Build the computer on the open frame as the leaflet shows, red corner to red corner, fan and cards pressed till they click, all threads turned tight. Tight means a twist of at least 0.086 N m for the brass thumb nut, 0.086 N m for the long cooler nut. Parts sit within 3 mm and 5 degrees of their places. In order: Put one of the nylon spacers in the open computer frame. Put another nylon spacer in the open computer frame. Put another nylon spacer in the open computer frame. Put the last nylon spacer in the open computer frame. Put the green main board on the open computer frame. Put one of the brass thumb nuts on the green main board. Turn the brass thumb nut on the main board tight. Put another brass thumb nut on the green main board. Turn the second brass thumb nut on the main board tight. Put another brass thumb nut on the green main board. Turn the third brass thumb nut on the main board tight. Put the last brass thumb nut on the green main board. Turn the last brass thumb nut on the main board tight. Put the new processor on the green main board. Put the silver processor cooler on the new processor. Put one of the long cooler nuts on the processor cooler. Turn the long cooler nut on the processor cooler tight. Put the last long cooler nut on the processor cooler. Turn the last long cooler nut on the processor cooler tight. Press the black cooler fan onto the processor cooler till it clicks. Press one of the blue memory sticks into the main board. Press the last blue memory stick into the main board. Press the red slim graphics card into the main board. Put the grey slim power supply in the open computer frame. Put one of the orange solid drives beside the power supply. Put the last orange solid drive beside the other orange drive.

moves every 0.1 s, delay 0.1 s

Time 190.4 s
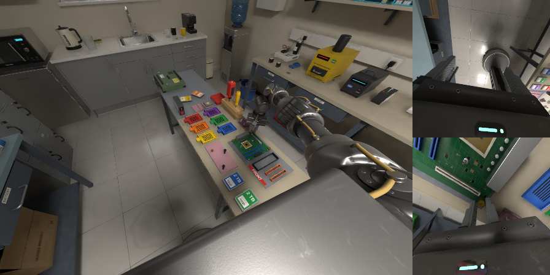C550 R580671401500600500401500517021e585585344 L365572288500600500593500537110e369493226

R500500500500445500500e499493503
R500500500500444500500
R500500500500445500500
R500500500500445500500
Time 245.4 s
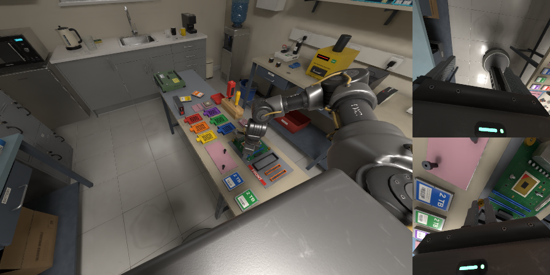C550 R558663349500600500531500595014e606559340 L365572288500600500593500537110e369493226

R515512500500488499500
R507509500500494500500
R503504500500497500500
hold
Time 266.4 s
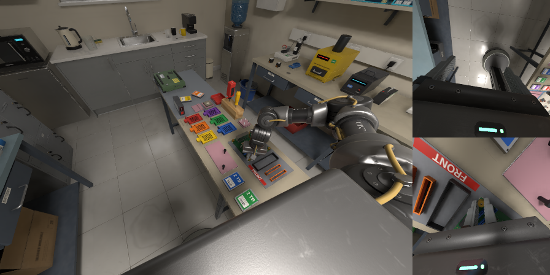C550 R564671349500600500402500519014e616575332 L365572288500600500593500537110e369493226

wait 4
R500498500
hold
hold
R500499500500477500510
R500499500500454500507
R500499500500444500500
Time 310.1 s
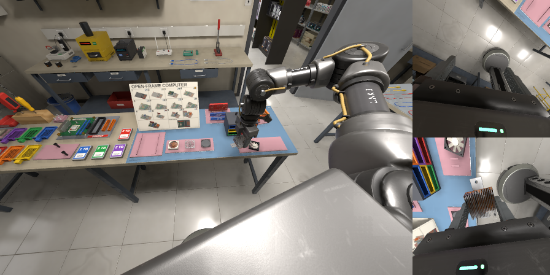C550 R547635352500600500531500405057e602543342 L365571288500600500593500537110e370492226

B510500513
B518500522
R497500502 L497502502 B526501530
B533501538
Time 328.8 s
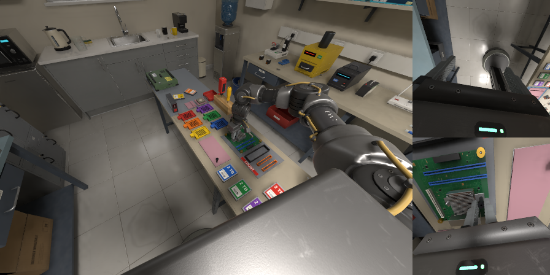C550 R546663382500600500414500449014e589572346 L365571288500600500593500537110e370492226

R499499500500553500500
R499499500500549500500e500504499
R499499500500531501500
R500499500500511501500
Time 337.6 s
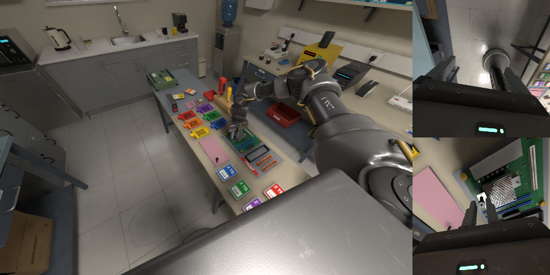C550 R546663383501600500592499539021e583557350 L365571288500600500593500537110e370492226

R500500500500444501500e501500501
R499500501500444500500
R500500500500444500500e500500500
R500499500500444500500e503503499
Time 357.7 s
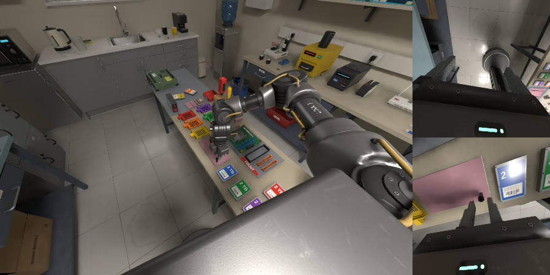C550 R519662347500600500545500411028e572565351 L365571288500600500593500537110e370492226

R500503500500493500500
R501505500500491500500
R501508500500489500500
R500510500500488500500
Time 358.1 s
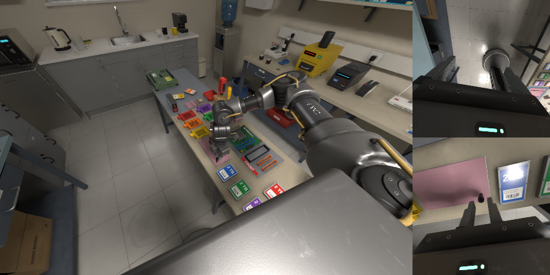C550 R519663347500600500555500416028e572565351 L365571288500600500593500537110e370492226

R500511500500490500500
R500511500500493500500
R500509500500496500500
R500505500500498500500
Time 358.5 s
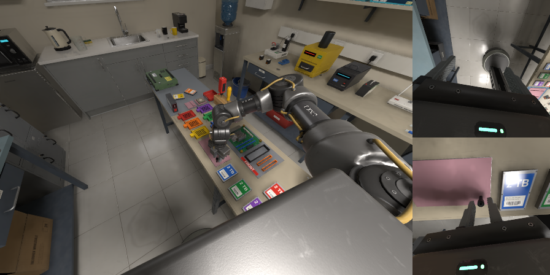C550 R519668347500600500566500424028e571568351 L365571288500600500593500537110e370492226

R500502500
hold
hold
R500500500500500500482
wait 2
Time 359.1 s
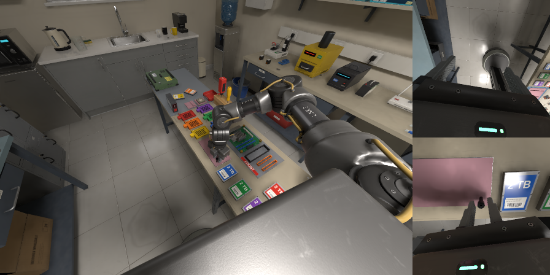C550 R519669348500600500566500425028e571569351 L365571288500600500593500537110e370492226

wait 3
R500500500500500500495
hold
hold
R500479500500499500500
R501459501500498500500
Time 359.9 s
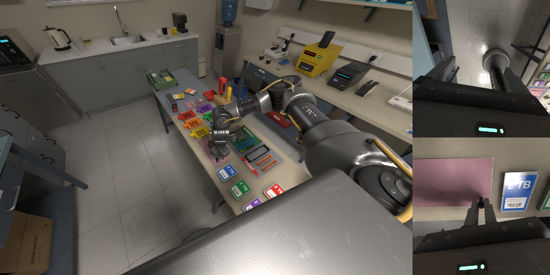C550 R519669348500600500566500425014e571569351 L365571288500600500593500537110e370492226

R504455504501496500500
R509462507500491499500e512471500
R515471514500484500500e516474500
R521480522500477500500
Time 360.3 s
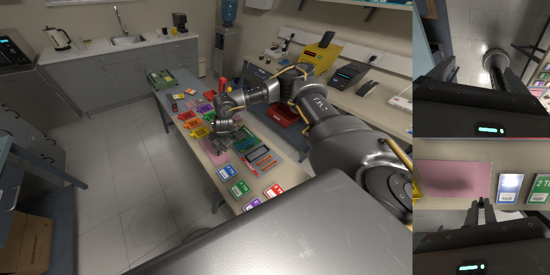C550 R521653349500600500572500430014e575558351 L365571288500600500593500537110e370493226

R528489528500469500500
R532493534500463500500
R536498536500460500500
R537500537500458500500
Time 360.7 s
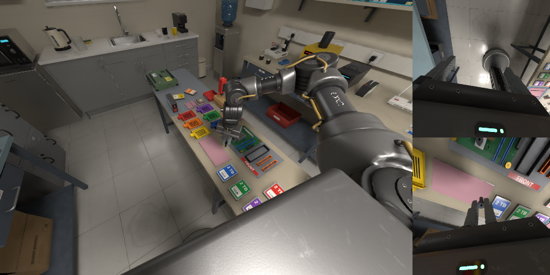C550 R532647361500600500594500467014e585551349 L365571288500600500593500537110e370492226

R538500539501456500500e517491494
R537501538501457500500e510490496
R537502538501457500500
R535505536501460500500
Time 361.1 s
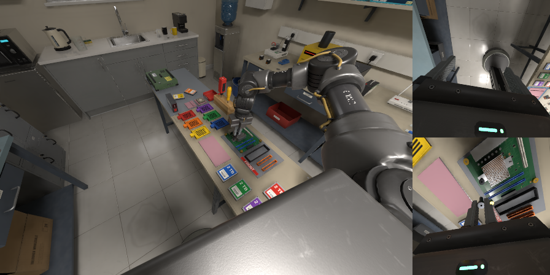C550 R548647377500600500596500529014e592548347 L365571288500600500593500537110e370492226

R531511532501464499500e501511500
R526516527500469499500
R519520519500477500500
R513521514501484500500e496519502
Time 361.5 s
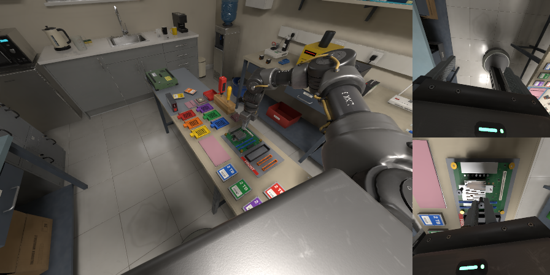C550 R561650390500600500568500573014e592550347 L365570288500600500593500537110e370492226

R508519507501491500500e497516502
R504513502500496500500e497511502
R501506500500498500500e499506501
R500501500e500501500
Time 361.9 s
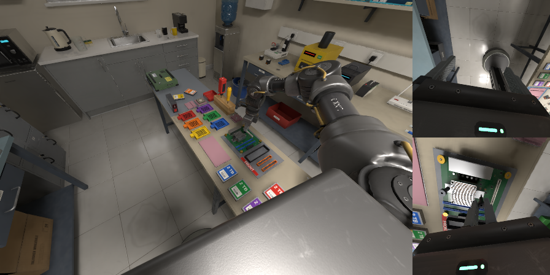C550 R565659394500600500555500583014e591557347 L365571288500600500593500537110e369493226

hold
hold
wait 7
R501501500
R501503500
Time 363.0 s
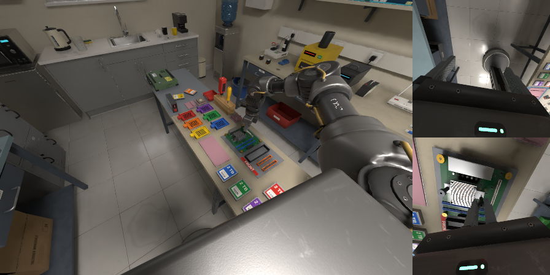C550 R566659394500600500555500583014e591557348 L365571288500600500593500537110e370492226

R500504499
R500505499
R500505500
R500505500
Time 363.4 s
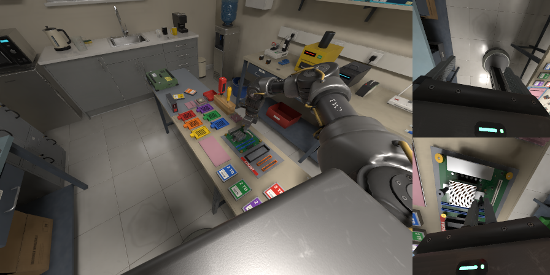C550 R566661394500600500555500583014e590558348 L365571288500600500593500537110e370492226

R500504500
R500504500
R500504500
hold
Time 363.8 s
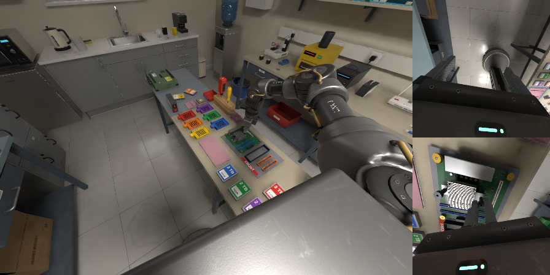C550 R566663394500600500555500584014e590560348 L365571288500600500593500537110e370492226

hold
hold
R501501500500521500500
R501500500500543500500
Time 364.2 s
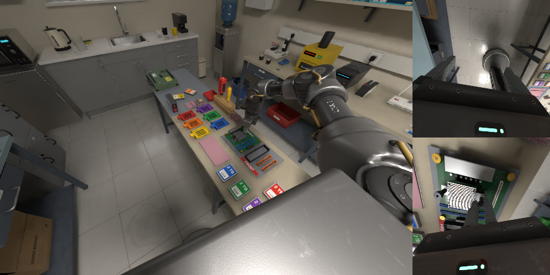C550 R566663394500600500557500582014e590560348 L365571288500600500593500537110e370492226

R500499500500552500500
R500499500500553500500
R500499500500551500500
R500499500500552500500
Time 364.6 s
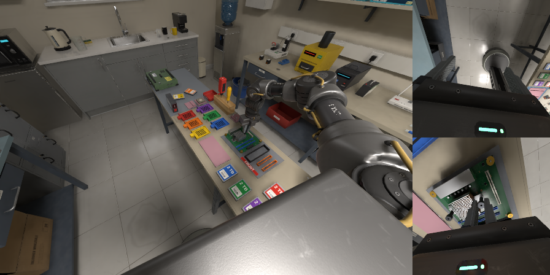C550 R566663394500600500598500520014e591564347 L365571288500600500593500537110e370492226

R500499500500552500500
R500499500500552500500
R500499500500552500500
R500499500500552500500e501505498
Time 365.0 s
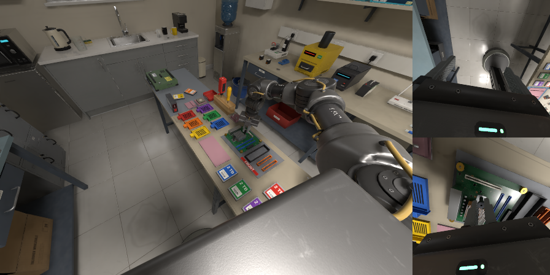C550 R566663394500600500584500446014e592568346 L365571288500600500593500537110e370492226

R500499500500552500500
R499499500500552500500
R499499500500552500500
R499499500500552500500
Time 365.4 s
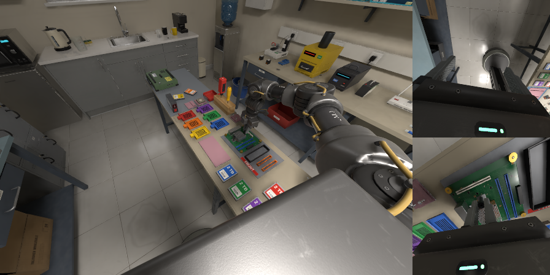C550 R566663394500600500523500403014e592571345 L365571288500600500593500537110e370493226

R499499500500552500500
R499499500500552500500
R499499501500552500500e500499499
R500499501500551500500
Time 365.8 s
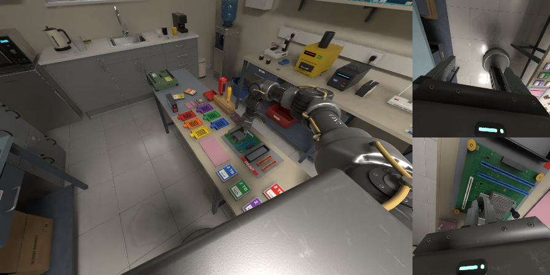C550 R566663394500600500448500414014e593575344 L365571288500600500593500537110e369493226

R500499501500552500500e500497500
R500499501500552500500
R500499501500552500500e501497500
R500499501501552500500
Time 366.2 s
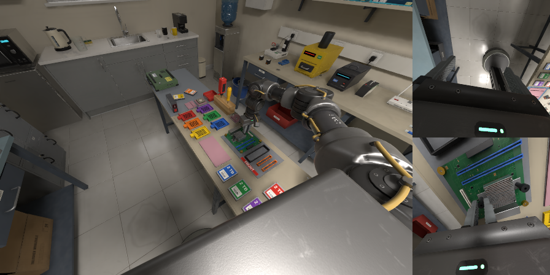C550 R566663394500600499403500474014e593574345 L365571288500600500593500537110e370493226

R500499501501552500500
R500499501500549500500
R500499501500531500500
hold
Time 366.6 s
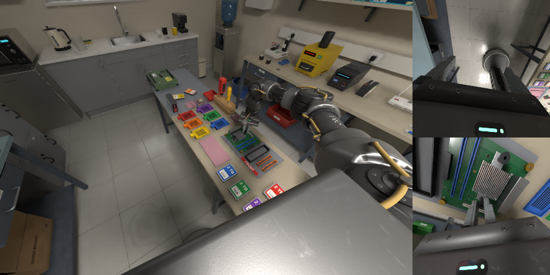C550 R566663394500600499410500544014e593576344 L365571288500600500593500537110e370492226

hold
hold
R500500500500500500500
hold
hold
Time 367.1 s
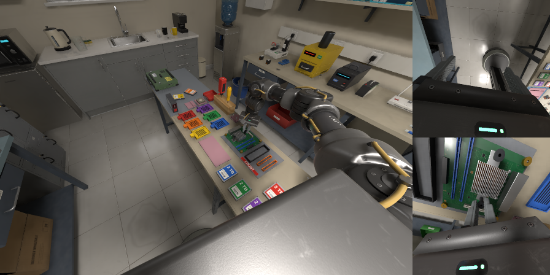C550 R566663394500600499412500548014e593576344 L365571288500600500593500537110e370492226

hold
R500500501501478500510
R500499501501456500506e501488503
R501499501500447500500
R501500500500446500500
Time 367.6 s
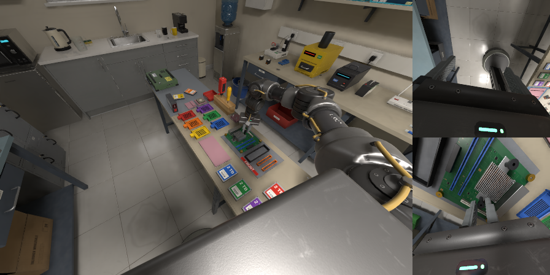C550 R566663394500600500400500509020e593574345 L365571288500600500593500537110e370492226

R500500500500446500500
R500499500500447500500
R500500500500447500500e497490503
R500500500500446500500
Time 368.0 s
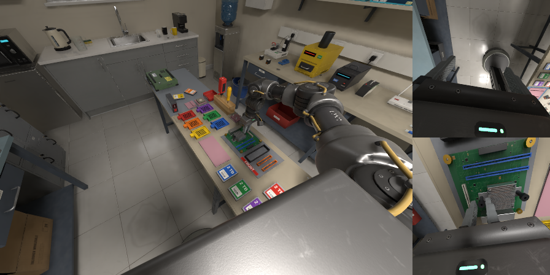C550 R566663394500600500424500436020e593571345 L365571288500600500593500537110e370492226

R500500500500447500500
R500500499500447500500
R500499500501447500500
R500499500500447500500
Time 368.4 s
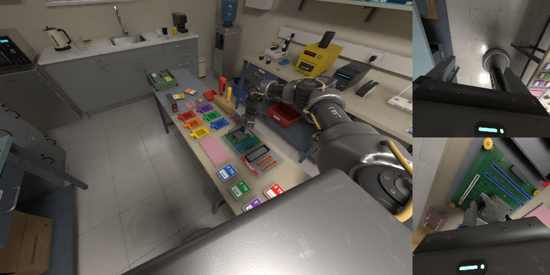C550 R566663394500600500492500400020e592567346 L365571288500600500593500537110e370492226

R500500500500446500500
R500500500500447500500
R500500500500448500500
R499500500500448500500
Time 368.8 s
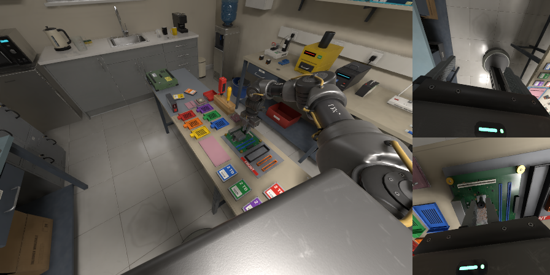C550 R566663394500600500565500424020e591564347 L365571288500600500593500537110e370492226

R500500500500446500500
R500499500500446500500
R500499499500446500500
R500500500500446500500e500497499
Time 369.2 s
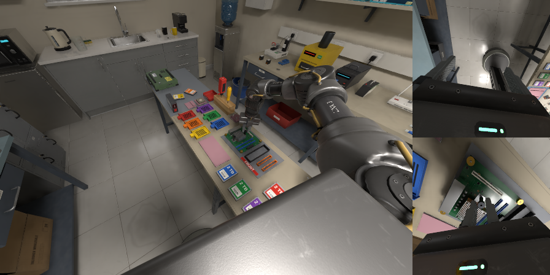C550 R566663394500600500600500493020e589560348 L365571288500600500593500537110e370492226

R500500500500446500500e501501499
R500500500500447500500e501501499
R500499500500447501500e502500499
R501501499500447500500
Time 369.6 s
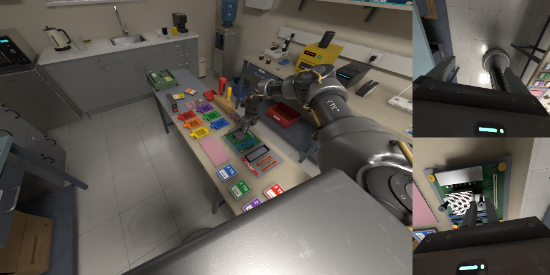C550 R566663394500600500575500566020e589560348 L365571288500600500593500537110e370492226

R501500500500447500500e500500500
R500499500500446500500
R500500500500447500500e501501499
R499500500500455500490
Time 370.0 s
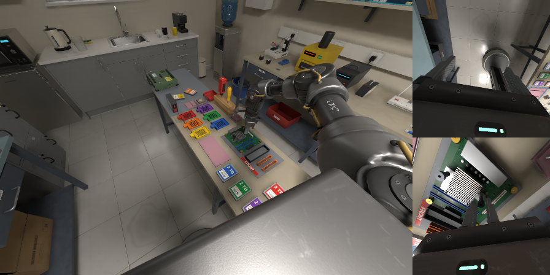C550 R566663394500600500505500600020e589559348 L365571288500600500593500537110e370492226

R500500500500492500500
R500499500500532500500
R500499500500552500500
R500499500500556500500
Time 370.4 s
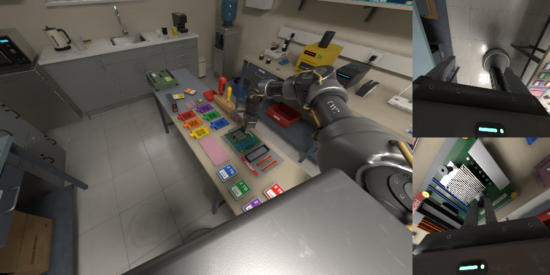C550 R566663394500600500510500599015e590560347 L365571288500600500593500537110e370492226

R500499500500557500494
R500499500501557500500
R500499500501556500500
R500499501500556500500
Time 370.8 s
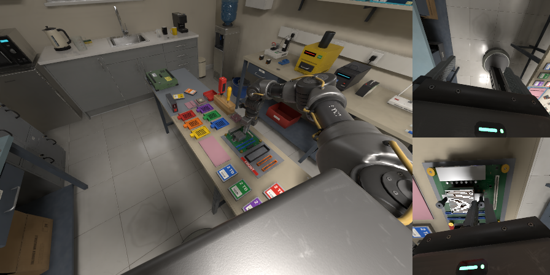C550 R566663394500600500581500558015e592565346 L365571288500600500593500537110e370492226

R500499501500556500500
R500499501501557500500
R500499501501556500500
R500499501501557500500
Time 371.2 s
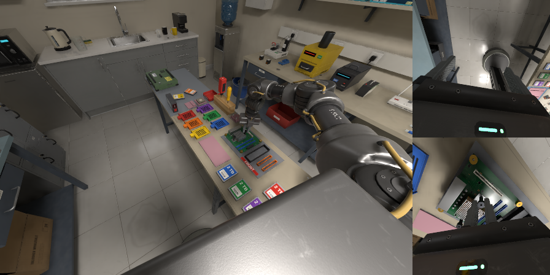C550 R566663394500600500598500479015e592569346 L365571288500600500593500537110e370492226

R500499500500555500500
R500499500500556500500
R500499500500556500500
R500499500500556500500e500501500
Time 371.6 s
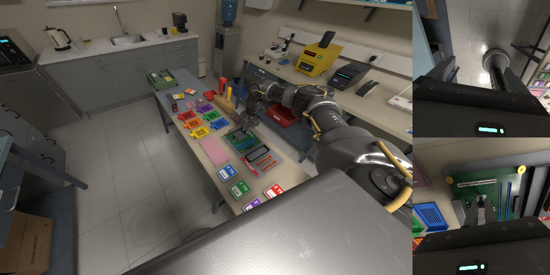C550 R566663394500600500551500414015e593573345 L365571288500600500593500537110e370492226

R500499500500557500500
R500499500500556500500e500499500
R500499500500556500500
R500499500500556500500e500499500
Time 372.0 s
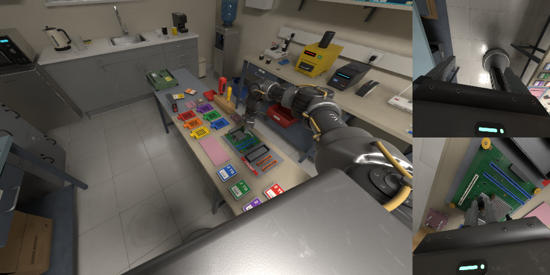C550 R566663394500600500471500404015e593574344 L365571288500600500593500537110e370493226

R500499500500557500500
R500499500500556500500e500497501
R500499500500556500500
R500499500500556500500e500498501
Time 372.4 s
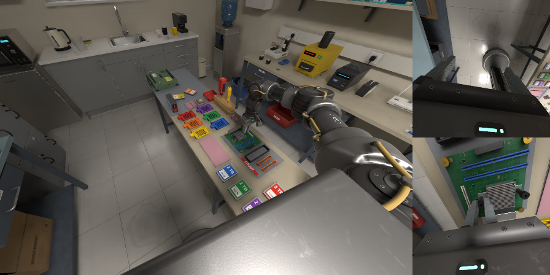C550 R566663394500600500409500458015e593574344 L365571288500600500593500537110e370493226

R500499500500556500500
R500498500500557500500
R500498500500556500500
R500498500500552500500
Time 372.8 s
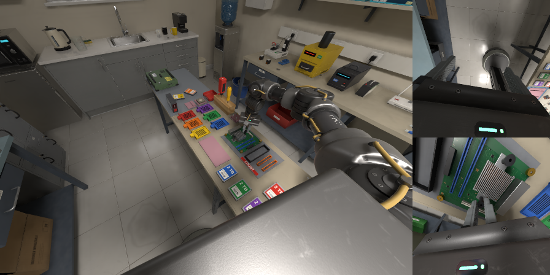C550 R566663394500600500408500538015e593575344 L365571288500600500593500537110e370492226

R500498500500534500500e499501500
hold
hold
hold
